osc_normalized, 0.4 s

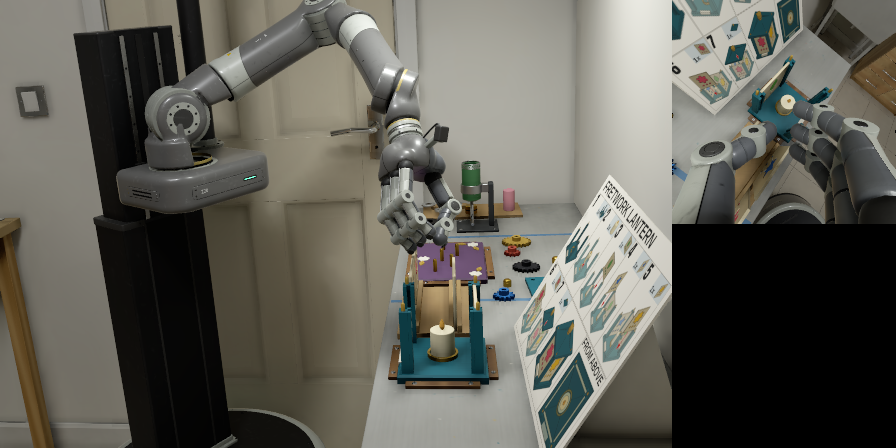R 704 2 184, 51 -40 -76, -36 -90 23, 16, tips 0 -21 176, 30 19 178, 0 18 178, -30 18 178. Base. Camera 1419 -973 568, -66 70 -28, 74 67 -7

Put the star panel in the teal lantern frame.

[-0.094, 0.035, 0.007, 0.043, -0.205, -0.458, 0.79, 0.000, 0.000, 0.000, 0.000, 0.000, 0.000, 0.000, 0.000, 0.000, 0.000, 0.000, 0.000, 0.000, 0.000, 0.000]
